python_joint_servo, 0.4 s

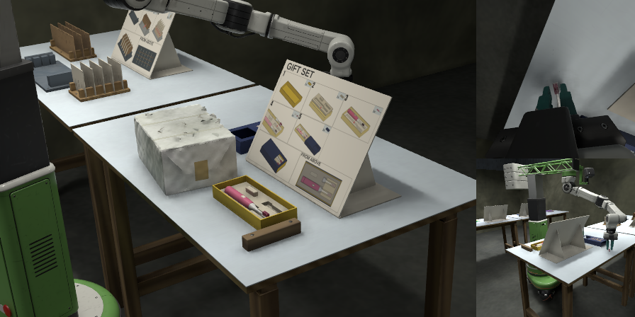R joints 1 69 96 53 -77 -73 11, 819 -323 28, 0 0 -100, -93 -37 0, 20. Torso joints 492. Base. Camera -795 -1451 781, 66 64 -40, 68 -73 -6
arm.servo_j([0.022, 1.208, 1.679, 0.922, -1.341, -1.273, 0.195])
arm.gripper.move(0.020)
torso.move(0.492)
base.move(0.000, 0.000, 0.000)

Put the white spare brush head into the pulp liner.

arm.servo_j([0.032, 1.197, 1.681, 0.905, -1.331, -1.261, 0.192])
arm.gripper.move(0.000)
